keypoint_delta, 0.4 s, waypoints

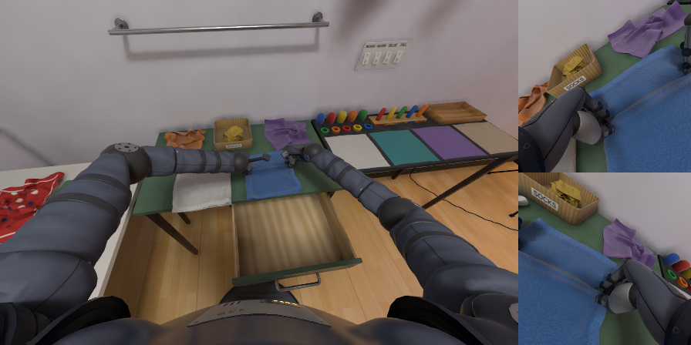R 142 637 549, -14 99 2, -14 -4 99, 3, tips 16 35 125, 22 53 126, 5 55 126, -13 48 121, -28 49 109. L -47 638 516, 14 99 6, 15 4 -99, 3, tips 16 -30 124, 21 -48 125, 6 -49 126, -12 -47 122, -28 -49 109. Base. Head 0 52. Camera 1458, 0 79 62, 100 0 0

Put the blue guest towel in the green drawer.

R500506501507502461496500532t499482499i499524499m499519499r500526501l499525501 L500506501504501462494499535t498513500i500473500m499474500r500475500l500475500 B500500500 E501500
